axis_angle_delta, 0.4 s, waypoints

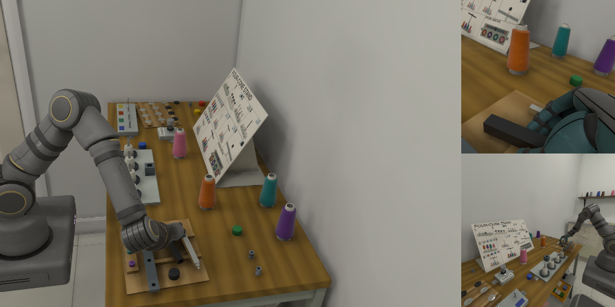R 419 -81 30, -15 55 -82, 97 26 0, 20, tips 13 23 105, 18 55 106, 3 56 106. Base. Camera 314 -892 780, 26 82 -51, 97 -24 10

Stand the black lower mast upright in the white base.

position: 0.4 0.1 0.1; gripper: 0.0; thumb: 0.0 0.5 -0.1; index: 0.0 -0.8 -0.2; middle: 0.0 -0.6 -0.2
base: 0.0 0.0 0.0
